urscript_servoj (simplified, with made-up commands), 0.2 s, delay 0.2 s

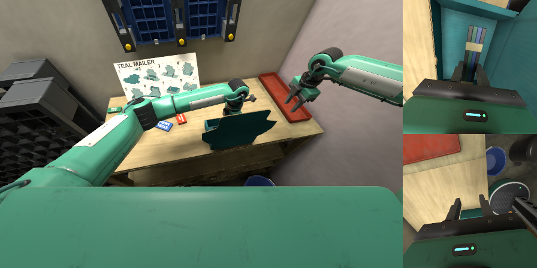R joints 95 65 -102 100 -90 82 -67, 577 -419 194, 1 0 -100, -98 -19 -1, 45. L joints 67 -3 -80 75 -107 94 -4, 527 -150 96, -14 -3 -99, -97 -19 15, 32. Torso joints 680. Base. Head 0 57. Camera 126 -3 657, 54 0 -84, 0 -100 0
right: servoj([1.6608, 1.1388, -1.7755, 1.7374, -1.5625, 1.4367, -1.1692])
right: rq_move(152)
left: servoj([1.1745, -0.0511, -1.4048, 1.3057, -1.8597, 1.6429, -0.0631])
left: rq_move(182)
set_torso([0.680])
set_base([0.000, 0.000, 0.0000])
set_head([-0.0026, 0.9995])

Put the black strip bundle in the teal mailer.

left: servoj([1.0817, -0.0656, -1.4026, 1.2204, -1.7791, 1.6208, -0.1373])
left: rq_move(191)
set_base([0.000, 0.000, 0.0004])
